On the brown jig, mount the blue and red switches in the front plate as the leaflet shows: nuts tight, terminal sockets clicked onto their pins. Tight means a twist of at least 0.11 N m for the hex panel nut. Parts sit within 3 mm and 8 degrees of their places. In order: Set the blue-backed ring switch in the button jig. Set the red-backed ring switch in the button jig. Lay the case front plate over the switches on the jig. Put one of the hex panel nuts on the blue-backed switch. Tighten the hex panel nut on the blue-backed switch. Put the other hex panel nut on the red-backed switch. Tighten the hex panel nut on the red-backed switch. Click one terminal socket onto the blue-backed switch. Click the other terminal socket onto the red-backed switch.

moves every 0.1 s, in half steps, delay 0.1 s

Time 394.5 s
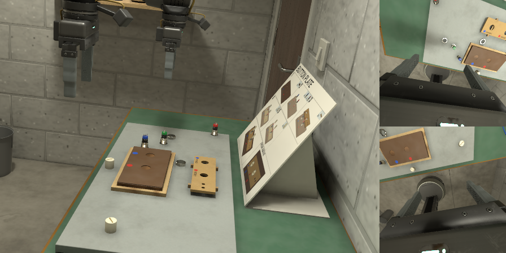C519 R454560459500600500498500400110e416467419 L493572559500600500499500400110e434516590

hold
B500500503
B502500512
B504500525
R502500504 L502500504 B506500538
R505500507 L504502508 B507500549
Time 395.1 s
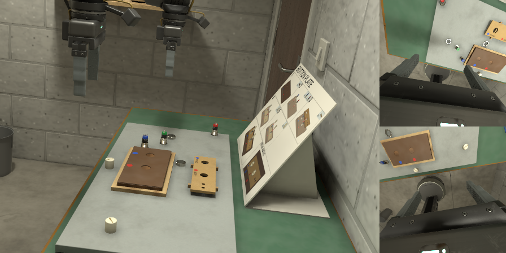C519 R460560467500600500504500400110e425467424 L493571568500600500505500400110e433516596

B508500559
R501498506 B509501568
R499498504 L497500503 B511501574
B512501579
R500500503 B512501580
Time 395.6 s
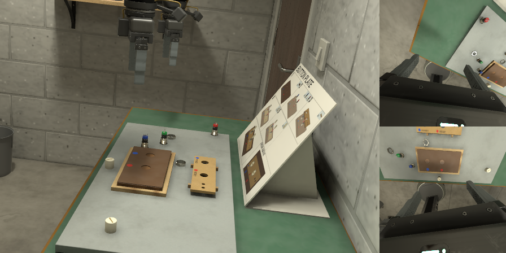C519 R481560502500600500528500404110e457467452 L488571609500600500529500404110e423516620

B511501582
B511501580
B511501578
B511501572
B509501564
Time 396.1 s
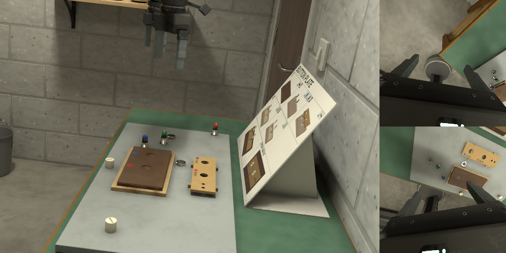C519 R494560547500600500554500416110e484467492 L471572651500600500554500416110e405516644

B508501554
B506501544
R499498494 L499498494 B505500531
B503500519
R499500494
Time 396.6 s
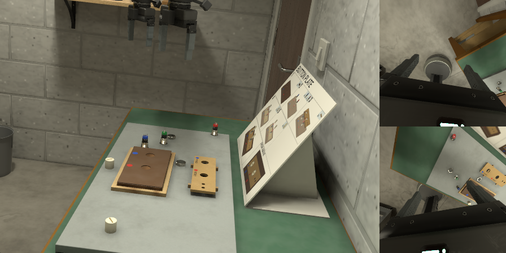C519 R495560570500600500565500424110e494467514 L458572670500600500565500424110e394516653

R499500494 L504498495
L503498497
hold
R500500500
hold
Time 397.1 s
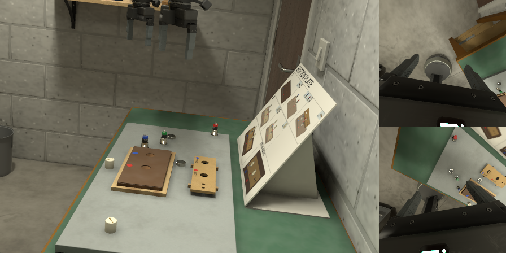C519 R495560570500600500566500424110e494467514 L458571670500600500566500425110e394516653

hold
hold
hold
R492518481500500500460
R485536462500500500460
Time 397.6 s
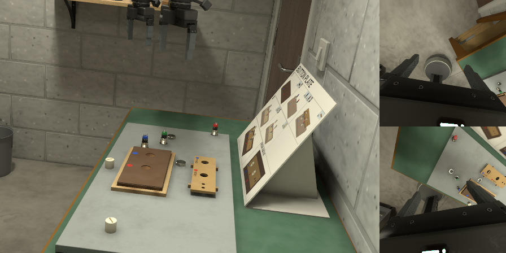C519 R495561569500600500566500424109e494467513 L458572670500600500566500425110e394516653

R477558440500500500460
R474566430500500500460
R472572423500500500460
R472572423500500500468
R471572425e491540444
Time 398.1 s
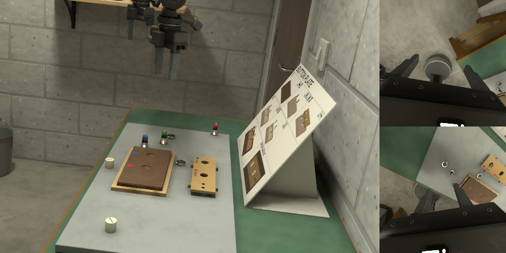C519 R489577552500600500566500424039e494478500 L458572670500600500566500425110e394516653

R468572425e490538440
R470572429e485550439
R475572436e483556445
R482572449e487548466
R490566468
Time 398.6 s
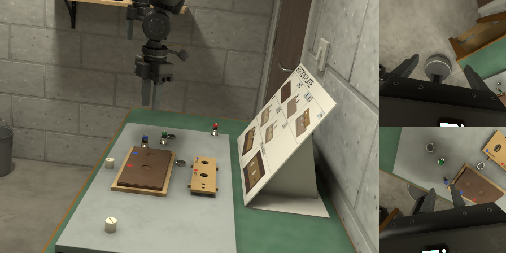C519 R483595536500600500566500425036e490489488 L458571670500600500566500425110e394516654

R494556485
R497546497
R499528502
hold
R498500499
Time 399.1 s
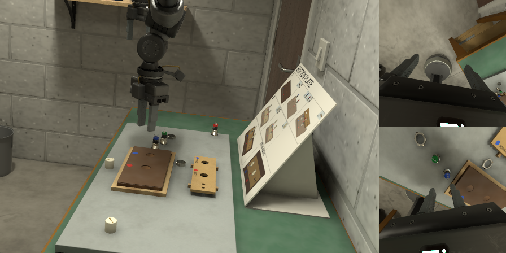C519 R482605534500600500566500424036e490495488 L458572670500600500566500425110e394516653

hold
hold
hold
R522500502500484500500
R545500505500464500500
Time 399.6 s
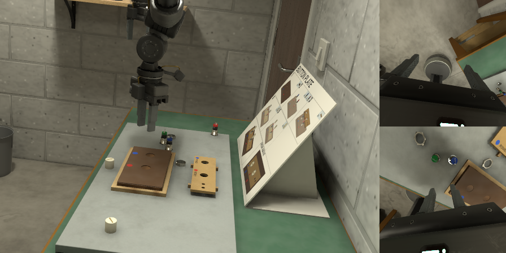C519 R483605534500600500568500427036e490494488 L458572670500600500566500425110e394516653

R562500506501444498500
R565498506501436498500
R559498504500444500500e502500507
R546498504500462500500
R524500502500482500500
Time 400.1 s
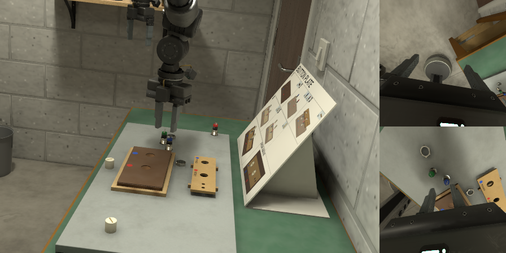C519 R497605535500600500593500462036e491494490 L458572670500600500566500425110e394516653

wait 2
R500500500
hold
R500510500
R500530500
R498546499
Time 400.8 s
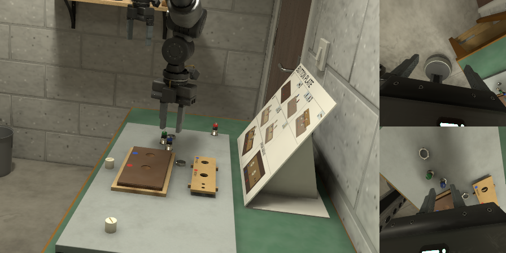C519 R498606535500600500594500465036e491495491 L458572670500600500566500425110e394516653

R500548500
R501536498498498499473
hold
hold
hold
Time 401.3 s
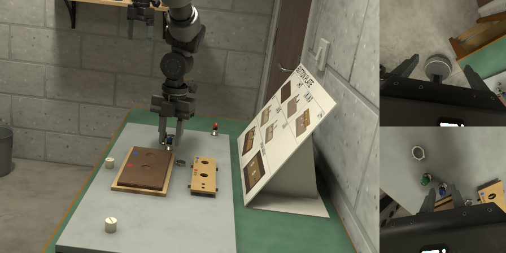C519 R498614535500600500594500466023e491499494 L458572670500600500566500425110e394516653

hold
hold
R500484500
R500454500
R497434495
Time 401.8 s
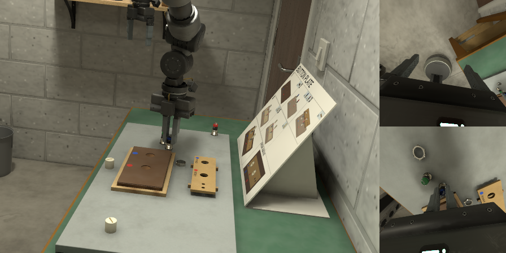C519 R499611535500600500594500466014e491497492 L458572670500600500566500425110e394516653

R492428488
R485444475500484500500
R481466464500458500500e488474457
R477486453499432502500e487480459
R475496449499416502500e482490452
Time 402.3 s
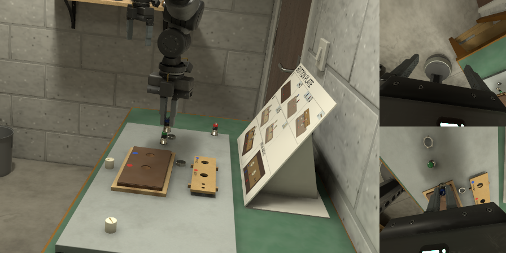C519 R495599529501600500599499489014e488490482 L458571670500600500566500425110e394516653

R473500445500410500500e475498441
R470500442500408500500e472500439
R473506447500422500500
R477516455500444500500
R484530469500470500500
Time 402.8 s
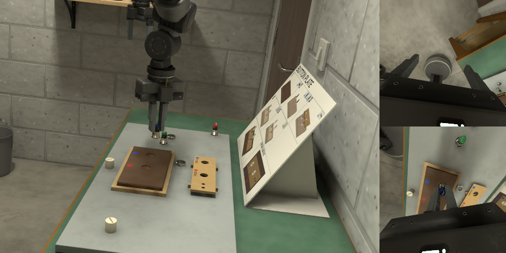C519 R488600516500600500584500554014e483490470 L458571670500600500566500425110e394516653

R493540484
R498536493
R498520499500500500500
hold
hold
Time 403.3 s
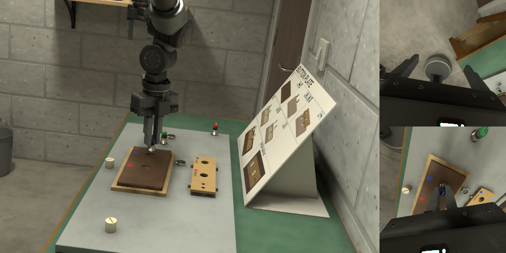C519 R488607513500600500581500558014e483493470 L458572670500600500566500425110e394516653

hold
hold
hold
R500500500500504500500
R500502500500510500500
R500504500500510500500
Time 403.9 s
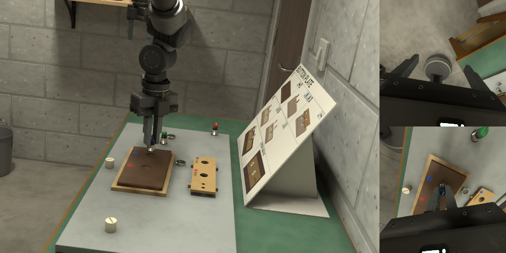C519 R488607513500600500582500557014e483493470 L458572670500600500566500425110e394516653

R499506502500506500500
R499508502
R500510500
R500510500
R500508500
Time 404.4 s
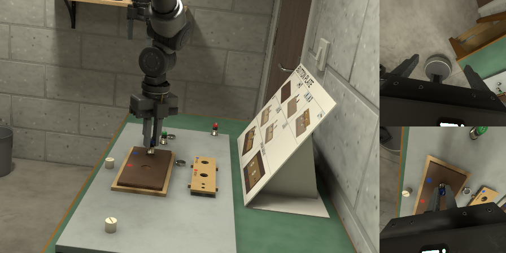C519 R488609513500600500585500553014e483494471 L458572670500600500566500425110e394516653

R500508500
R500508500
R499508502
R500500500
hold
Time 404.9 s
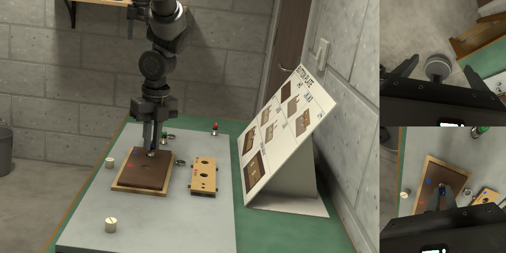C519 R488610513500600500585500553014e483495472 L458571670500600500566500425110e394516653

R500500500
hold
hold
hold
R500500500500500500518
hold
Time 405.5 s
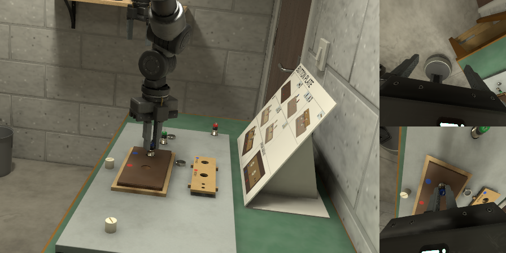C519 R488610513500600500585500553014e483495472 L458572670500600500566500425110e394516653

hold
hold
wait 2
R499496502
R502474504
R505448509500500500504
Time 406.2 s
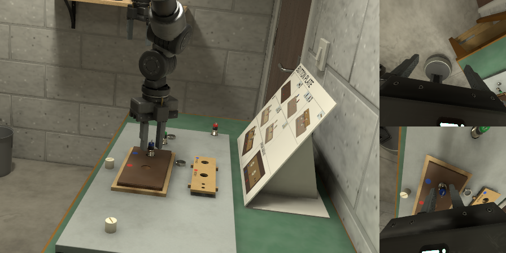C519 R488610513500600500584500553032e483494471 L458572670500600500566500425110e394516653

R523444535
R544458564
R566478590
R573492601e542500601
R573498603
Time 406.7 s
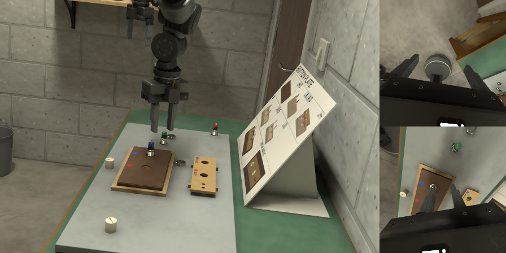C519 R497600526500600500584500553036e489491482 L458571670500600500566500425110e394516653

R572500602
R571498599
R570498598
R571498599
R573500601e504514625
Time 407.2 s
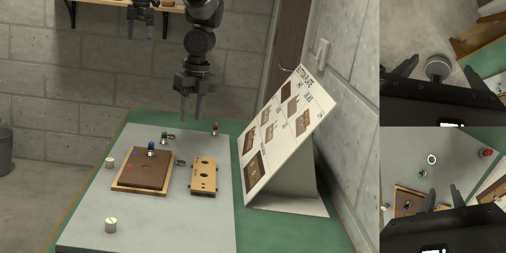C519 R515600551500600500585500553036e494494510 L458571670500600500566500425110e394516653

R573502601e495516633
R571502596e485522640
R552514573
R530528542
R511530514
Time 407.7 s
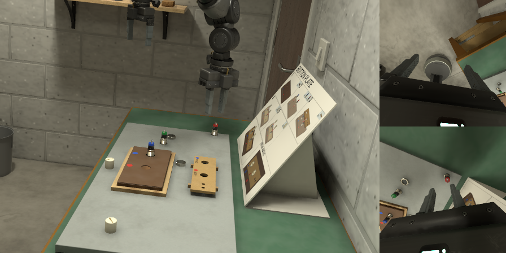C519 R530602573499600500584501553036e490501539 L458572670500600500566500425110e394516653

hold
hold
hold
R500500500
R500508500
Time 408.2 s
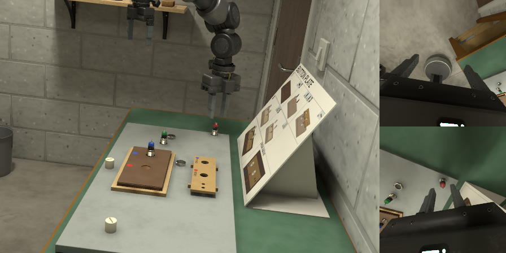C519 R531605574500600500585500553036e489503541 L458571670500600500566500425110e394516653

R500526500
R500542497
R500548497
R500540500
R500522500
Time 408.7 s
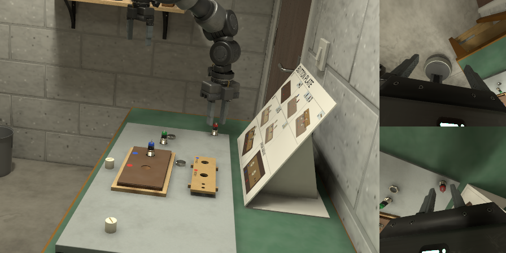C519 R532612573500600500584500554036e485511546 L458572670500600500566500425110e394516653

hold
hold
R500500500500500500473
R500500500
hold
